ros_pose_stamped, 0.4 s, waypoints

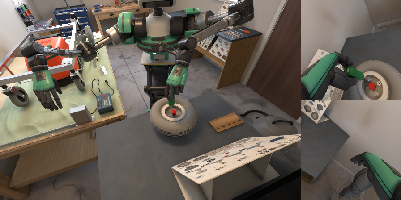R 584 -436 281, 0 0 -100, 89 46 0, 95, tips 15 -8 124, 21 102 126, 4 102 125, -12 103 122, -27 100 104. L 528 79 258, 0 0 -100, -92 40 0, 22, tips 14 -29 125, 25 -67 126, 6 -65 125, -10 -43 56, -22 -42 51. Base. Camera 1016 50 690, -72 -11 -69, -8 99 -7
right_pose: {position: {x: 0.5838, y: -0.4357, z: 0.2811}, orientation: {x: -0.519, y: -0.855, z: -0.002, w: 0.000}}
right_gripper: {position: 0.0952}
right_thumb: {thumb_x: 0.0151, thumb_y: -0.0084, thumb_z: 0.1239}
right_index: {index_x: 0.0208, index_y: 0.1018, index_z: 0.1255}
right_middle: {middle_x: 0.0041, middle_y: 0.1018, middle_z: 0.1252}
right_ring: {ring_x: -0.0123, ring_y: 0.1027, ring_z: 0.1216}
right_little: {little_x: -0.0274, little_y: 0.1005, little_z: 0.1044}
left_pose: {position: {x: 0.5277, y: 0.0793, z: 0.2576}, orientation: {x: -0.548, y: 0.837, z: 0.000, w: 0.002}}
left_gripper: {position: 0.0225}
left_thumb: {thumb_x: 0.0143, thumb_y: -0.0285, thumb_z: 0.1247}
left_index: {index_x: 0.0246, index_y: -0.0673, index_z: 0.1259}
left_middle: {middle_x: 0.0057, middle_y: -0.0647, middle_z: 0.1248}
left_ring: {ring_x: -0.0101, ring_y: -0.0433, ring_z: 0.0557}
left_little: {little_x: -0.0219, little_y: -0.0416, little_z: 0.0511}
base: {forward: 0.0000, left: 0.0000, turn_left: 0.000}

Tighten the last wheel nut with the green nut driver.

right_pose: {position: {x: 0.5837, y: -0.4359, z: 0.2811}, orientation: {x: -0.519, y: -0.855, z: -0.002, w: 0.000}}
right_gripper: {position: 0.0954}
right_thumb: {thumb_x: 0.0148, thumb_y: -0.0094, thumb_z: 0.1242}
right_index: {index_x: 0.0209, index_y: 0.1024, index_z: 0.1249}
right_middle: {middle_x: 0.0041, middle_y: 0.1016, middle_z: 0.1252}
right_little: {little_x: -0.0278, little_y: 0.1019, little_z: 0.1036}
left_pose: {position: {x: 0.5290, y: 0.0808, z: 0.2583}, orientation: {x: -0.224, y: 0.974, z: -0.001, w: -0.002}}
left_gripper: {position: 0.0080}
left_thumb: {thumb_x: 0.0164, thumb_y: -0.0450, thumb_z: 0.1198}
left_index: {index_x: 0.0228, index_y: -0.0563, index_z: 0.1231}
left_middle: {middle_x: 0.0057, middle_y: -0.0597, middle_z: 0.1231}
left_ring: {ring_x: -0.0102, ring_y: -0.0436, ring_z: 0.0555}
left_little: {little_x: -0.0214, little_y: -0.0410, little_z: 0.0520}
